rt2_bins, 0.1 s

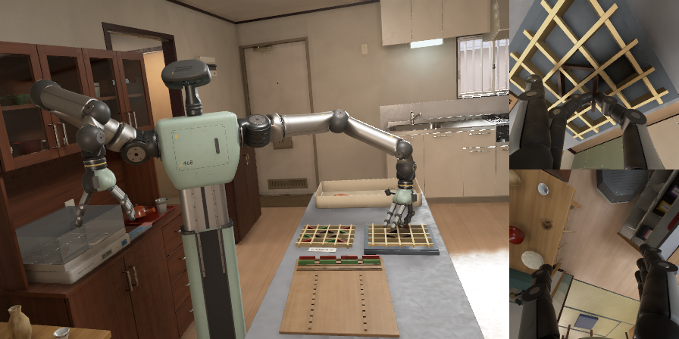R 445 -326 357, 0 0 -100, 0 100 0, 126, tips 0 -75 145, 23 74 147, 0 74 147, -23 74 147. L 238 772 69, 4 -11 -99, -28 95 -11, 0, tips 0 10 144, 23 -84 143, 0 -8 146, -23 -89 140. Base. Camera 1659 -128 687, -96 20 -20, 23 97 -11

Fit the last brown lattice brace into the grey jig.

0 128 128 128 128 128 128 0 128 128 128 128 128 128 128 128 128 128 128 128 128 128 128 128 128 128 255 128 128 128 128 128 128 128 128 128 128 128 128 128 128 128
